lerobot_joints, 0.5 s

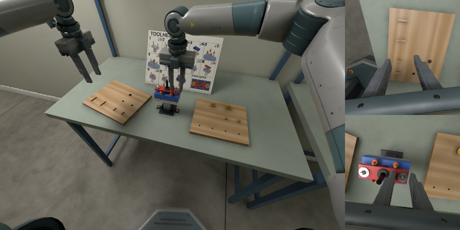R joints 106 12 -103 84 -74 82 -97, 636 3 1004, 0 0 -100, -24 -97 0, 32. L joints 107 49 -100 86 101 -94 112, 655 373 1047, 0 0 -100, 97 -24 0, 52. Torso joints 678. Base. Head 2 49. Camera 133 4 1400, 65 2 -76, 3 -100 0
{"right_j1.pos": 105.7, "right_j2.pos": 12.3, "right_j3.pos": -103.2, "right_j4.pos": 84.2, "right_j5.pos": -73.8, "right_j6.pos": 82.1, "right_j7.pos": -97.2, "right_grip.pos": 25, "left_j1.pos": 107.3, "left_j2.pos": 49.5, "left_j3.pos": -99.8, "left_j4.pos": 86.2, "left_j5.pos": 100.9, "left_j6.pos": -94.0, "left_j7.pos": 112.2, "left_grip.pos": 41, "t1.pos": 678.2, "forward.pos": 0.0, "left.pos": 0.0, "turn_left.pos": 0.0, "pan.pos": 1.9, "tilt.pos": 49.0}

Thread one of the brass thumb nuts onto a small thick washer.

{"right_j1.pos": 107.0, "right_j2.pos": 21.3, "right_j3.pos": -101.5, "right_j4.pos": 87.4, "right_j5.pos": -74.0, "right_j6.pos": 85.7, "right_j7.pos": -112.0, "right_grip.pos": 25, "left_j1.pos": 107.3, "left_j2.pos": 49.4, "left_j3.pos": -99.8, "left_j4.pos": 86.3, "left_j5.pos": 100.9, "left_j6.pos": -94.0, "left_j7.pos": 112.3, "left_grip.pos": 41, "t1.pos": 678.0, "forward.pos": 0.0, "left.pos": 0.0, "turn_left.pos": 0.0, "pan.pos": 1.9, "tilt.pos": 49.0}
